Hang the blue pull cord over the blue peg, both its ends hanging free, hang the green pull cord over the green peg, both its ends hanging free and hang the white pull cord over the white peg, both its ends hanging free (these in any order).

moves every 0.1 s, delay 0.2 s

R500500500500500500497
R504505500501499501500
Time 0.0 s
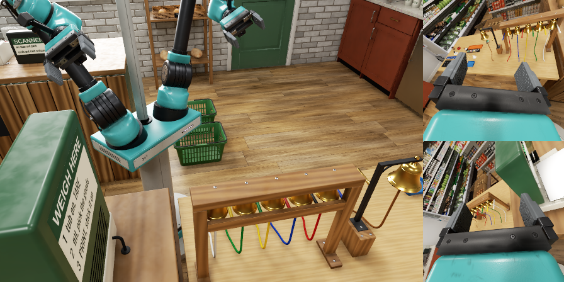C536 R418566413540525412418553478094 L531572495547519414419548467094

R510512499503498502494
R517521498505498503500
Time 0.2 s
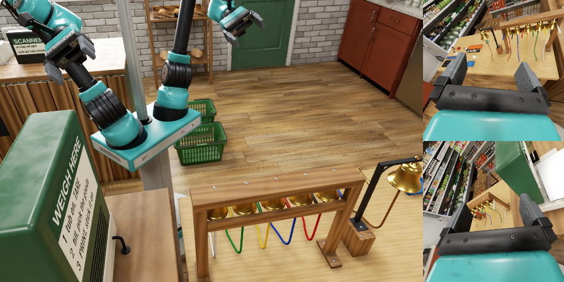C536 R418566413540525412418553478091 L531572495547519414419548467094

R523528498506497504495
R529534498508496506500
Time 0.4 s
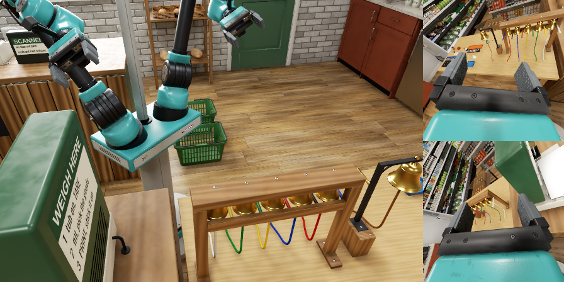C536 R421570413541528413417552478086 L531572495547519414419548467094

R532538498509497507494
R533540498508497508500
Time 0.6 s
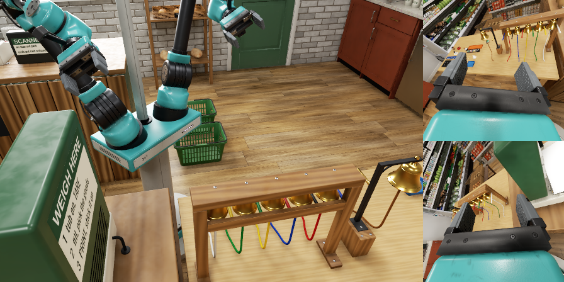C536 R427577412542534416416550479081 L531572495547519414419548467094

R533541498507497509494
R533541498506498509500
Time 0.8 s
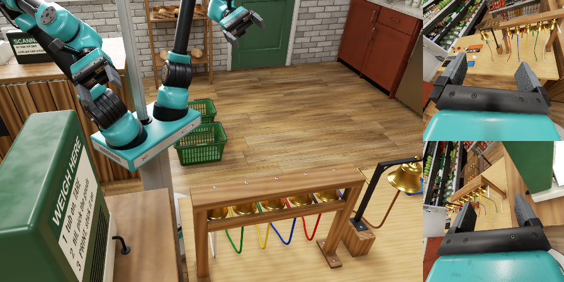C536 R434586412542542419414547480075 L531572495547520414419548467094

R534540498506498509494
R534540497505499509500
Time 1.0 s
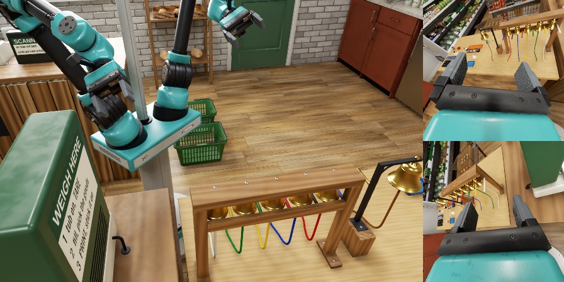C536 R441595411540549423411542481069 L531572495547520414419548467094

R532540497504499510495
R533540497503499510500
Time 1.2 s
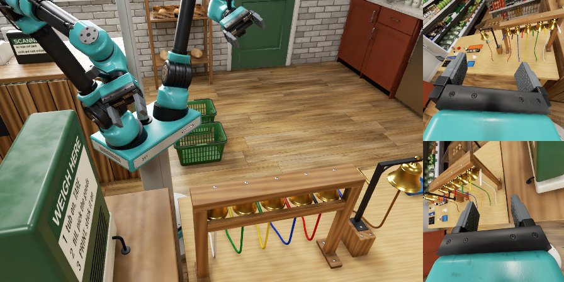C536 R449604411537555426409536481063 L531572495547520414419548467094

R532539497502500509494
R533540497501500509500
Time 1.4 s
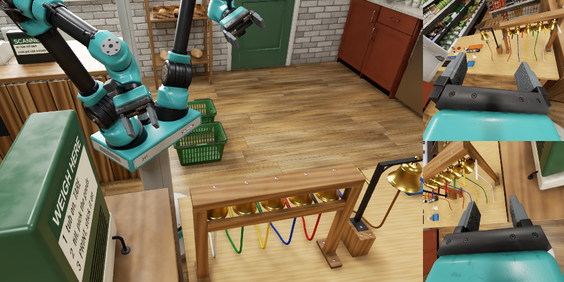C536 R456613410534560427406530481058 L531572495547520414419548467094

R532539497500500509494
R534539497499500509500
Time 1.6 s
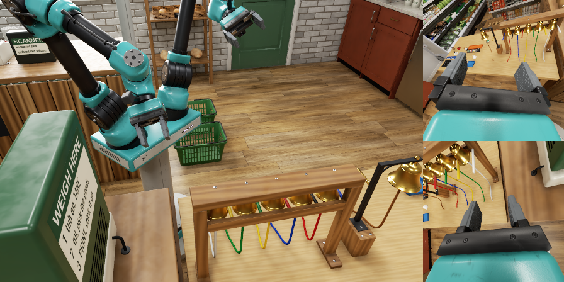C536 R463622409529563428405523482052 L531572495547520414419548467094

R533538497499500508489
R533539496498500507500
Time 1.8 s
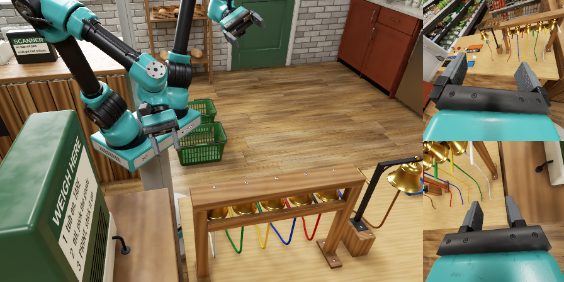C536 R470631409525565428403517482046 L531572495547520414419548467094

R532539495497500507496
R531539492496500506500
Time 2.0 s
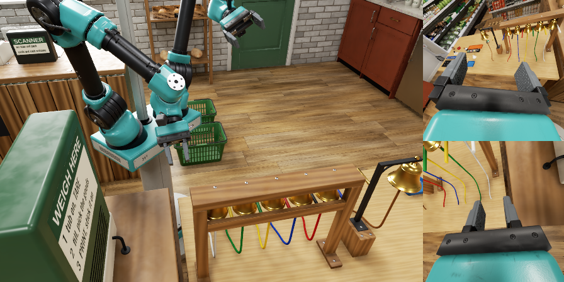C536 R477639408521566428402511481035 L531572495547520414419548467094

R529539489496501504500
R526539484497501503500
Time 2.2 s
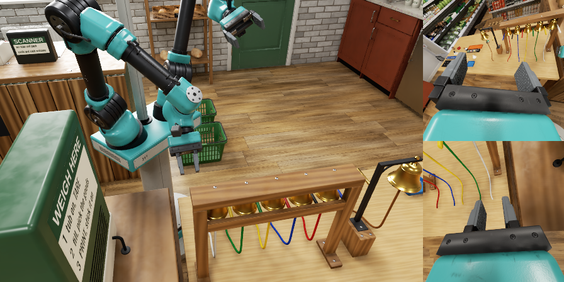C536 R484648406517565426402505481033 L531572495547520414419548467094

R521539478498501502500
R514534474498501501500
